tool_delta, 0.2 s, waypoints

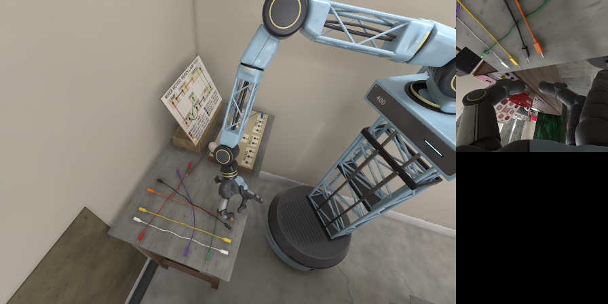R 84 841 323, 19 82 -54, 77 22 60, 23, tips 0 -24 158, 30 123 159, 0 22 160, -30 125 157. Base. Camera 1732, 5 79 61, 100 -6 0

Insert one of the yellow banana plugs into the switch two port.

R495471525490501508499t500500500i500502498m500500500r500499501 B500500500
